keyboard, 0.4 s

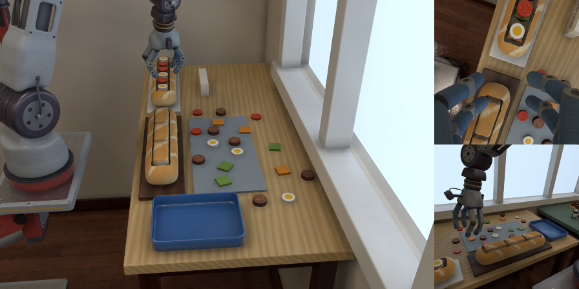R -174 589 1393, -9 98 20, 90 -1 43, 55, tips 18 -37 147, 18 34 147, -18 34 147, -18 -34 147. Base. Camera 779, 0 54 84, 100 0 0

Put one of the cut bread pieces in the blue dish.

> d5 f35 s73 k7 e13 l2 x3 thumb 0 1 0 index 0 1 0 middle 0 1 0
